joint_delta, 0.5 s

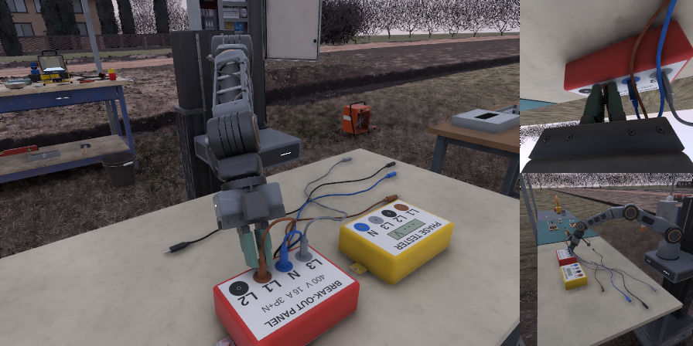R joints 30 57 55 13 37 -24, 682 -331 930, 51 -14 -85, 25 97 -1, 11. Torso joints 484. Base. Camera 995 -531 1231, -76 50 -40, 56 83 -3

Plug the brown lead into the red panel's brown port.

R501499500502502497517 B500500500
